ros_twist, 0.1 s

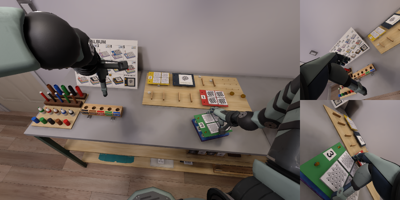R 397 -407 858, 2 -1 -100, 100 2 2, 81, tips 14 -20 98, 17 95 101, 3 97 101, -13 110 92. L 476 60 1153, 0 0 -100, -100 0 0, 81, tips 13 10 103, 18 -89 104, 3 -89 105, -11 -90 102. Base. Camera 129 -18 1457, 62 -13 -77, -21 -98 0

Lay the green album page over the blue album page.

right_twist: {linear: {x: 0.003, y: -0.005, z: -0.101}, angular: {x: 0.00, y: 0.00, z: 0.00}}
right_gripper: {position: 0.081}
right_thumb: {thumb_x: 0.000, thumb_y: 0.000, thumb_z: 0.000}
right_index: {index_x: 0.000, index_y: 0.000, index_z: 0.000}
right_middle: {middle_x: 0.000, middle_y: 0.000, middle_z: 0.000}
right_ring: {ring_x: 0.000, ring_y: 0.000, ring_z: 0.000}
left_twist: {linear: {x: -0.002, y: 0.004, z: 0.001}, angular: {x: 0.00, y: 0.00, z: 0.00}}
left_gripper: {position: 0.081}
left_thumb: {thumb_x: 0.000, thumb_y: 0.000, thumb_z: 0.000}
left_index: {index_x: 0.000, index_y: 0.000, index_z: 0.000}
left_middle: {middle_x: 0.000, middle_y: 0.000, middle_z: 0.000}
left_ring: {ring_x: 0.000, ring_y: 0.000, ring_z: 0.000}
cmd_vel: {linear: {x: 0.000, y: 0.000}, angular: {z: 0.00}}
